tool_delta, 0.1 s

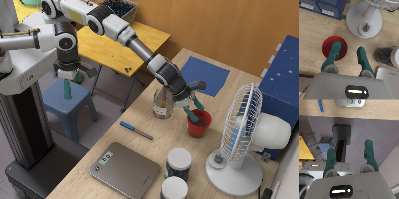R -209 741 770, 1 100 0, -23 0 -97, 72. L 218 906 826, 63 74 -24, -45 10 -89, 41. Camera 1069, 3 72 70, 100 -5 0

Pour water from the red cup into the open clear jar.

R500500520 L487502515
